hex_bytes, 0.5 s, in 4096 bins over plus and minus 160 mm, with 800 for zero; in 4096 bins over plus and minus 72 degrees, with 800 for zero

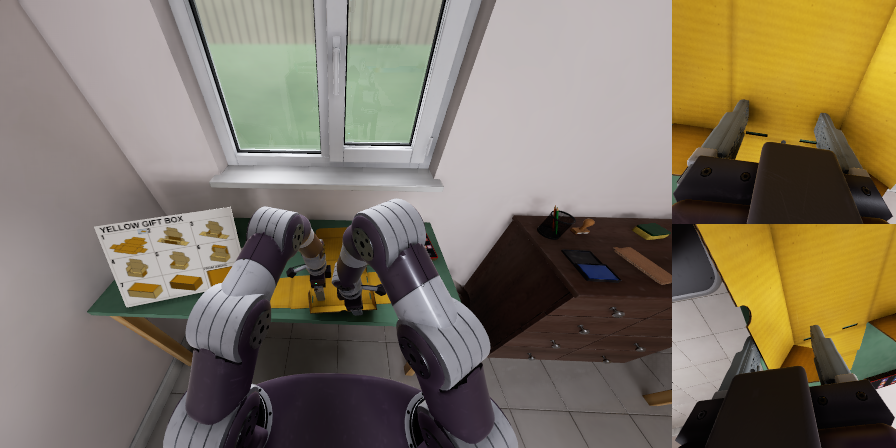R 71 712 366, 20 96 17, -4 -16 99, 61. L -57 756 448, 6 100 1, 6 0 -100, 80. Base. Camera 1511, 0 69 72, 100 0 0

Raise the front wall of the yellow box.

7FF8577CA8FA83E7CF5D38007FB803800800800262800800800
